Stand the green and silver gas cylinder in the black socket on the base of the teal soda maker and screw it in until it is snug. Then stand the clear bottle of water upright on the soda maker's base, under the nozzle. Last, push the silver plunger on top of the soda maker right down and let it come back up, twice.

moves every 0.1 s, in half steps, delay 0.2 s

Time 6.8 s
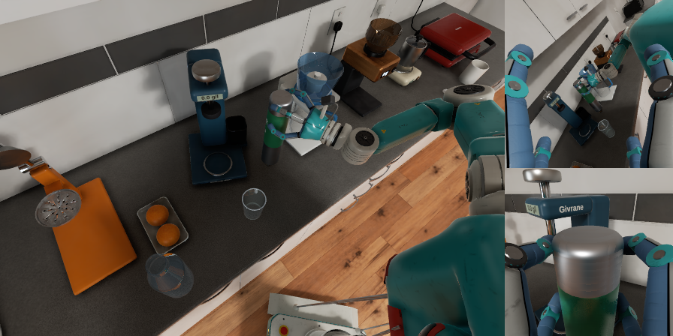C558 R521617366417500556539571558078t500454623i544500623m500545623r455500623e632608362 L510555211541507591590483461126t500573623i573500623m500427623r427500623e507617137

R462448501500530503500
R469454499500526503500
R479466497500518503500i461501486m499459486r542501485
R489476498500510503500i461501486m499459486r542501485
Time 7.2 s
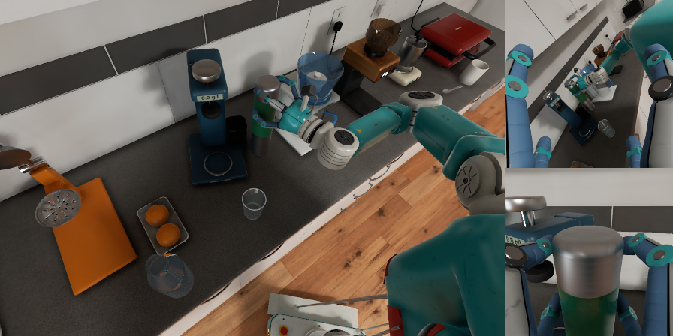C558 R511608367434500575552571547078t500454623i544500623m500545623r455500623e608617365 L510556212541507591590483461126t500573623i573500623m500427623r427500623e507617137

R496484499i461501486m499459486r542501485
R501488499i461501486m499459486r542501485
R503490497500500500500i461501486m498459486r542501485
Ri461501486m498459486r542501485
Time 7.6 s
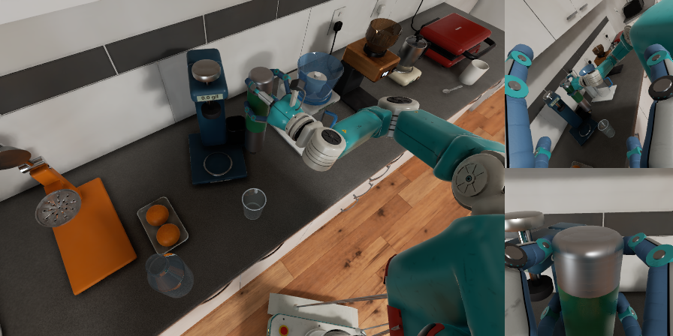C558 R508604368441499581556572541078t500454623i544500623m500545623r455500623e598620364 L510556211541507591590483461126t500573623i573500623m500427623r427500623e507617137

Ri461501486m498459486r542501485
Ri461501486m498459486r542501485
Ri461501486m498459486r542501485
R506492497i461501486m498459486r542501485
Ri461501486m498459486r542501485
R506492497i461501486m498459486r542501485
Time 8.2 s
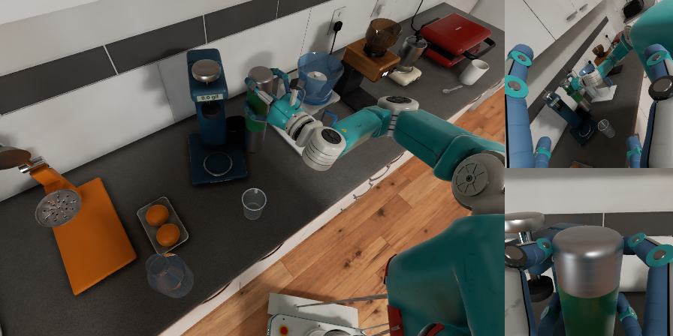C558 R508604368441500581556572541078t500454623i544500623m500545623r455500623e598620364 L510555212541507591590483461126t500573623i573500623m500427623r427500623e507617137

Ri461501486m498459486r542501485
Ri461501486m498459486r542501485
Ri461501486m498459486r542501485
R499490507i461501486m498459486r542501485
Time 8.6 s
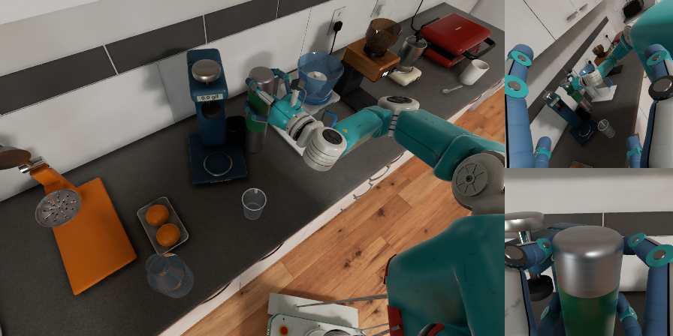C558 R508604367441500581556572541078t500454623i544500623m500545623r455500623e598620364 L510555212541507591590483461126t500573623i573500623m500427623r427500623e507617137

R496490523501502501500i461501486m498459486r542501485
R487490547500506503500i461501486m498459486r542501485
R478490572499510504500i461501486m498459486r542501485
R473490584500510506500i461501486m498459486r542501485
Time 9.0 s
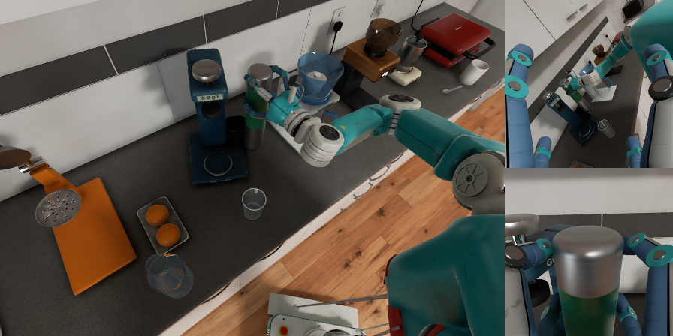C558 R507604371442499582556572540078t500454623i544500623m500545623r455500623e599619364 L510555211541507591590483461126t500573623i573500623m500427623r427500623e507617137

R475492582500508506500i461501486m498459486r542501485e493494502
R478492572i461501486m498459486r542501485e499496501
R483494563500498503500i461501486m498459486r542501485e504490504
R487502550500496503500i461502486m498459486r542502485e509492505
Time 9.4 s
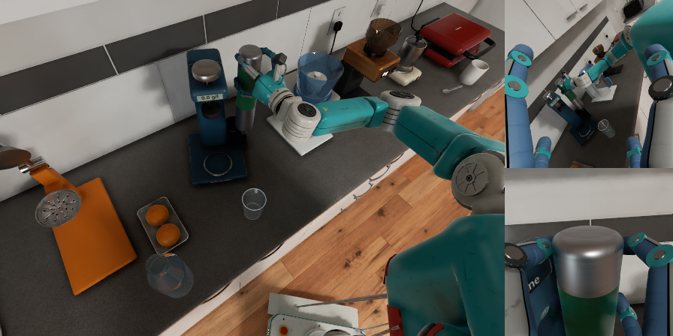C558 R501603390448498585557574536078t500454623i544500623m500545623r455500623e597617365 L510555212541507591590483461126t500573623i573500623m500427623r427500623e507617137

R491510537500496503500i461502486m498459486r542502485
R494520522i461502486m498459486r542502485
R497530506500498500500i461502486m498459486r542502485
R500536494501496499500i461502486m498459486r542502485
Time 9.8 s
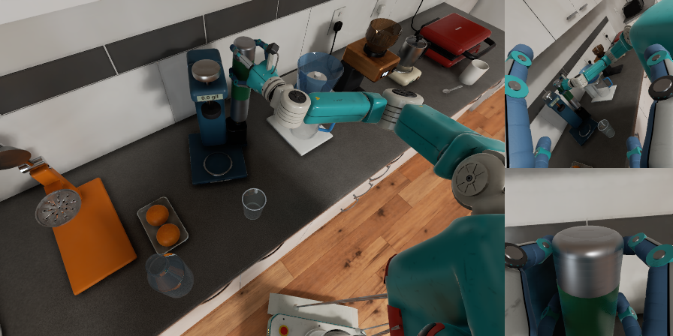C558 R498606401446498584555575537078t500454623i544500623m500545623r455500623e598616366 L510556212541507591590483461126t500573623i573500623m500427623r427500623e507617137

R501532493i461502486m497459486r542502485
R502526491501498499500i461502486m497459486r542502485
R501520490501500496500i461502486m497459486r541502485
R502520489i461502486m497459486r541502485
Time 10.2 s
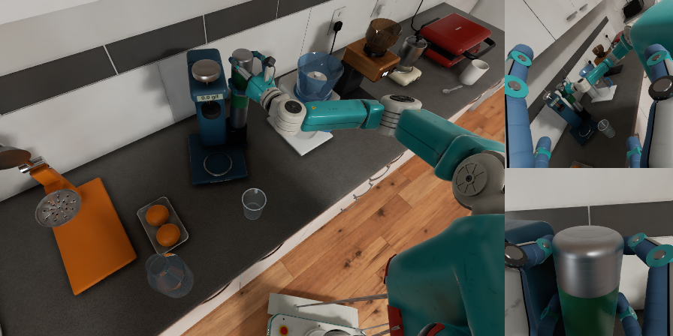C558 R497615400444497583554574539078t500454623i544500623m500545623r455500623e599619364 L510555212541507591590483461126t500573623i573500623m500427623r427500623e507617137

R504514490503502494500i461502487m497459486r541502486
R505512491503500494500i461502487m497459486r541502486
R507510493503500494500i461502487m497460486r541502486
R507510495i461502486m497460485r541502485
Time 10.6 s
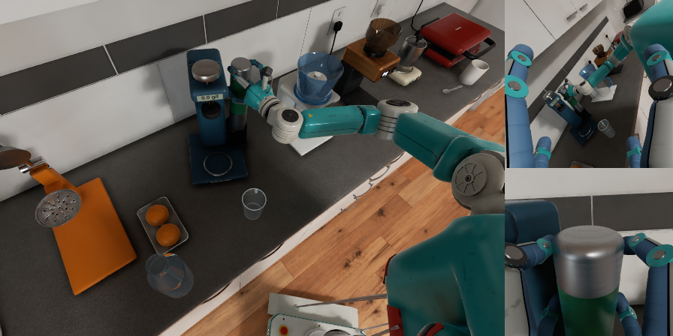C558 R496620398444498583556573539078t500454623i544500623m500545623r455500623e598622363 L510556212541507591590483461126t500573623i573500623m500427623r427500623e507617137

R506510500i461502486m497460485r541502485
R506510503500504497500i461502487m497460486r541502486
R506506503500508497500i461502487m497460486r541502486
R506500503500510497500i461502487m497460486r541502486
